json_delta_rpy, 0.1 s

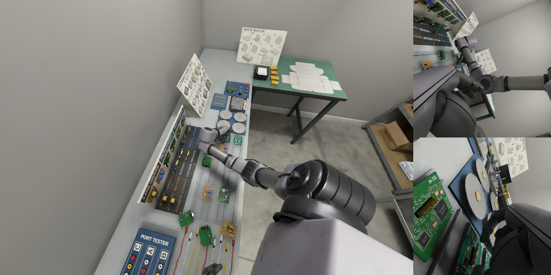R 358 -560 18, -53 -21 -82, 21 -97 12, 19, tips 16 23 108, 23 70 109, 5 44 74, -11 40 66, -27 38 59. L 65 53 235, -60 -77 22, -75 64 19, 96, tips 15 12 123, 26 -105 124, 5 -106 125, -16 -106 122, -40 -102 103. Base. Head -57 57. Camera 198 -59 805, 29 -46 -84, -84 -54 0

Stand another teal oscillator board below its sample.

{"right": {"position": {"x": -0.1, "y": 0.1, "z": -2.3}}}
